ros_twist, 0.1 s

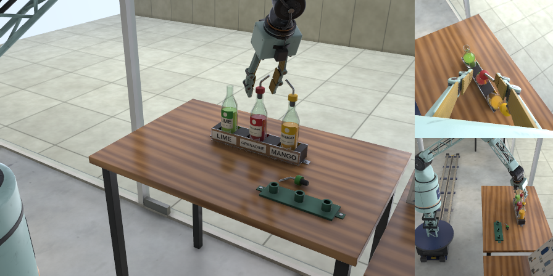R 936 -198 232, 29 33 -90, 78 -62 2, 72. Base. Camera -280 -826 747, 73 51 -46, 57 -82 -1

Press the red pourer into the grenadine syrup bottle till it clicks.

twist: {linear: {x: 0.010, y: 0.002, z: 0.001}, angular: {x: -0.35, y: 0.31, z: 0.61}}
gripper: {position: 0.072}
cmd_vel: {linear: {x: 0.000, y: 0.000}, angular: {z: 0.00}}
